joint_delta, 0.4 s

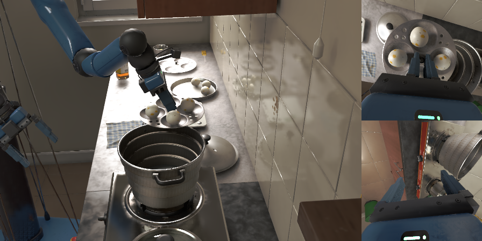R joints 6 7 132 21 -105 42, 516 -182 279, 54 29 -79, 42 72 55, 94. L joints -13 51 73 -22 -108 -133, 722 148 336, 30 30 -91, 69 -72 -1, 16. Torso joints 802. Base. Camera 1431 -714 928, -53 68 -50, 80 60 -3

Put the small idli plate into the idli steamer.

R500500501501500500500 L441600316521593502485 B500500500
